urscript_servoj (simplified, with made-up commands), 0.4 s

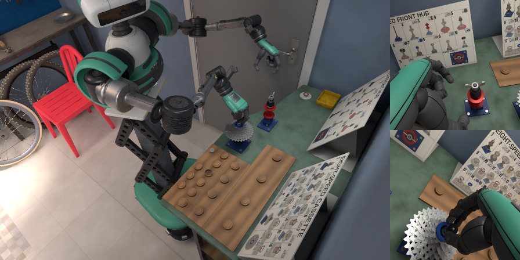R joints 85 17 -103 103 46 -95 115, 447 0 171, 3 -4 -100, 90 -43 4, 12, tips 15 31 124, 24 57 125, 7 60 126, -10 43 56, -22 42 51. L joints 38 52 -27 101 73 -67 23, 525 214 271, -8 -42 -90, -98 19 -1, 40, tips 15 -9 117, 15 -85 118, 6 -43 75, -9 -40 66, -21 -39 60. Torso joints 401. Base. Camera 567 -792 995, -26 62 -74, 95 28 -10
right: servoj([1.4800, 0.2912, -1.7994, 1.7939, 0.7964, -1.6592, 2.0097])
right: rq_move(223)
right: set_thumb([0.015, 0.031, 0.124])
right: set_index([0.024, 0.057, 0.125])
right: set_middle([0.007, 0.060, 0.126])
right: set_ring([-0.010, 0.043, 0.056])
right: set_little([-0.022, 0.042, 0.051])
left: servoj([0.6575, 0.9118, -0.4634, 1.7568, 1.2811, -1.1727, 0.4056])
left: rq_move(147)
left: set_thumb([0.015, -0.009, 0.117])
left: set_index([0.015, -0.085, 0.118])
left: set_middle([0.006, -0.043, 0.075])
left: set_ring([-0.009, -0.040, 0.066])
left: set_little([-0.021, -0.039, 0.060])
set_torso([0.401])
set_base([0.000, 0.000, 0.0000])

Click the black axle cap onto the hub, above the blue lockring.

right: servoj([1.4761, 0.2897, -1.8021, 1.7902, 0.7922, -1.6557, 2.0107])
right: rq_move(255)
right: set_thumb([0.015, 0.039, 0.122])
right: set_index([0.023, 0.055, 0.124])
right: set_middle([0.006, 0.053, 0.123])
right: set_ring([-0.011, 0.042, 0.056])
left: rq_move(148)
left: set_thumb([0.016, -0.009, 0.117])
left: set_index([0.015, -0.084, 0.118])
left: set_ring([-0.009, -0.040, 0.065])
